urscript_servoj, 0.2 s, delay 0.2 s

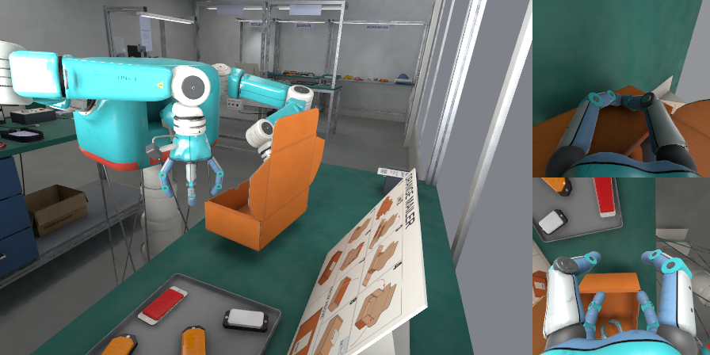R joints 88 66 -76 109 99 -86 -73, 442 -241 196, 0 0 -100, -71 70 0, 75, tips 0 -44 123, 44 0 124, 0 44 123, -44 0 123. L joints 75 39 -84 113 36 -80 -37, 501 101 77, 62 -2 -78, 55 72 42, 12, tips 0 5 120, 6 0 120, 0 -20 119, -19 0 121. Torso joints 414. Base. Camera 899 -658 475, -51 78 -37, 82 56 5
servoj([1.5362, 1.1448, -1.3229, 1.9089, 1.7345, -1.5045, -1.2807]) # right
rq_move(104) # right
set_thumb([0.000, -0.044, 0.123]) # right
set_index([0.044, 0.000, 0.124]) # right
set_middle([0.000, 0.044, 0.123]) # right
set_ring([-0.044, 0.000, 0.123]) # right
servoj([1.3157, 0.6809, -1.4720, 1.9652, 0.6294, -1.3888, -0.6412]) # left
rq_move(232) # left
set_thumb([0.000, 0.005, 0.120]) # left
set_index([0.006, 0.000, 0.120]) # left
set_middle([0.000, -0.020, 0.119]) # left
set_ring([-0.019, 0.000, 0.121]) # left
set_torso([0.414])
set_base([0.000, 0.000, 0.0000])

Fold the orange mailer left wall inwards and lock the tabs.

servoj([1.5389, 1.1487, -1.3210, 1.9229, 1.7348, -1.5044, -1.2696]) # right
rq_move(103) # right
set_index([0.044, 0.000, 0.123]) # right
set_ring([-0.044, 0.000, 0.124]) # right
servoj([1.3134, 0.6874, -1.4713, 1.9808, 0.6233, -1.3931, -0.6330]) # left
rq_move(255) # left
set_thumb([0.000, -0.011, 0.107]) # left
set_index([-0.018, 0.000, 0.099]) # left
set_middle([0.002, -0.003, 0.109]) # left
set_ring([0.008, 0.000, 0.104]) # left
set_base([0.050, 0.001, -0.0318])
